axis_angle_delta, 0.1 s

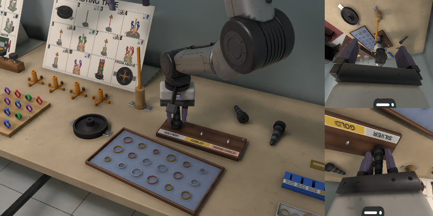R 131 -190 60, 0 0 -100, -34 94 -1, 31. L 279 13 319, -20 -18 -96, 67 -74 0, 94. Base. Camera -669 -430 670, 77 27 -57, 34 -94 0

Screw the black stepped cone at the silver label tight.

right position: 0.0 0.0 0.0; rotation: -0.01 0.02 1.00 26.0
left position: 0.0 0.0 0.0
base: 0.0 0.0 0.0
